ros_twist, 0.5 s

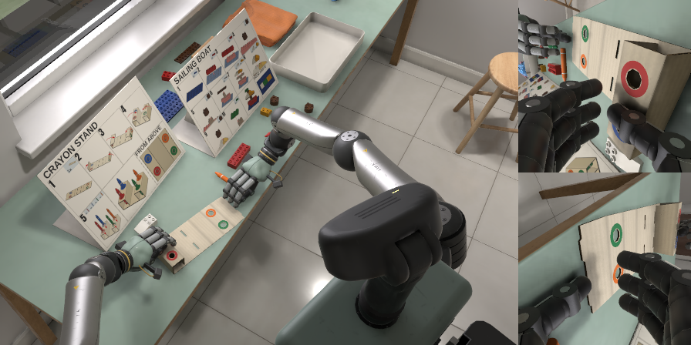R 618 -234 33, 0 82 -57, 1 57 82, 24, tips 0 -22 145, 23 20 147, 0 20 147, -23 20 147. L 628 24 71, 9 -83 -55, -4 54 -84, 5, tips 0 12 144, 23 -11 147, 0 -11 147, -23 -11 147. Base. Camera -32 379 1336, 41 -45 -79, -71 -71 3

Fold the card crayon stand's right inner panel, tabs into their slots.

right_twist: {linear: {x: 0.000, y: -0.002, z: -0.001}, angular: {x: 0.00, y: 0.00, z: 0.00}}
right_gripper: {position: 0.024}
right_thumb: {thumb_x: 0.000, thumb_y: 0.000, thumb_z: 0.000}
right_index: {index_x: 0.000, index_y: 0.000, index_z: 0.000}
right_middle: {middle_x: 0.000, middle_y: 0.000, middle_z: 0.000}
right_ring: {ring_x: 0.000, ring_y: 0.000, ring_z: 0.000}
left_twist: {linear: {x: 0.000, y: 0.000, z: 0.002}, angular: {x: 0.00, y: 0.00, z: 0.00}}
left_gripper: {position: 0.029}
left_thumb: {thumb_x: 0.000, thumb_y: 0.003, thumb_z: 0.003}
left_index: {index_x: 0.000, index_y: 0.000, index_z: 0.000}
left_middle: {middle_x: 0.000, middle_y: 0.000, middle_z: 0.000}
left_ring: {ring_x: 0.000, ring_y: 0.000, ring_z: 0.000}
cmd_vel: {linear: {x: 0.000, y: 0.000}, angular: {z: 0.000}}
